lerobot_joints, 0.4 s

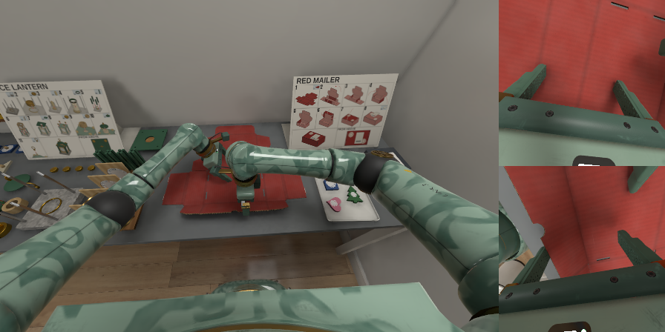R joints 69 14 -86 97 95 -110 28, 415 -4 55, 3 0 -100, 100 0 3, 110. L joints 54 13 -46 62 91 -90 -36, 566 61 18, 1 -50 -87, -100 -1 0, 109. Torso joints 295. Base. Head -3 53. Camera 155 -4 572, 60 -3 -80, -5 -100 0
{"right_j1.pos": 69.4, "right_j2.pos": 13.6, "right_j3.pos": -85.7, "right_j4.pos": 97.5, "right_j5.pos": 94.9, "right_j6.pos": -110.0, "right_j7.pos": 27.9, "right_grip.pos": 100, "left_j1.pos": 53.9, "left_j2.pos": 13.5, "left_j3.pos": -45.8, "left_j4.pos": 61.5, "left_j5.pos": 91.3, "left_j6.pos": -89.8, "left_j7.pos": -36.4, "left_grip.pos": 99, "t1.pos": 295.1, "forward.pos": 0.0, "left.pos": 0.0, "turn_left.pos": 0.0, "pan.pos": -3.0, "tilt.pos": 53.3}

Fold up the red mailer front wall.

{"right_j1.pos": 72.2, "right_j2.pos": 12.7, "right_j3.pos": -83.4, "right_j4.pos": 92.8, "right_j5.pos": 96.6, "right_j6.pos": -110.3, "right_j7.pos": 24.1, "right_grip.pos": 99, "left_j1.pos": 53.5, "left_j2.pos": 13.0, "left_j3.pos": -46.1, "left_j4.pos": 60.6, "left_j5.pos": 90.7, "left_j6.pos": -89.2, "left_j7.pos": -37.2, "left_grip.pos": 100, "t1.pos": 294.4, "forward.pos": 0.0, "left.pos": 0.0, "turn_left.pos": 0.0, "pan.pos": -3.0, "tilt.pos": 53.3}
